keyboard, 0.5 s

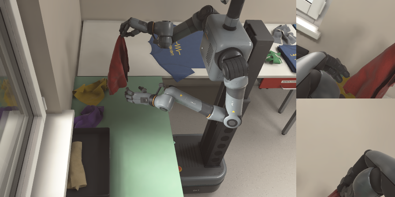R -62 849 1270, -70 70 12, -69 -71 12, 0, tips 14 41 123, 23 45 123, 6 54 125, -13 48 121. L 11 1120 1151, -33 34 88, 94 1 35, 54, tips 17 -12 124, 27 -82 125, 6 -82 124, -16 -82 121. Base. Camera 2133, 6 72 70, 100 -8 0

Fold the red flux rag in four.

L> f2 w32 q5 x21 thumb 0 -3 0 index 0 4 0 middle 0 4 0 ring 0 5 0
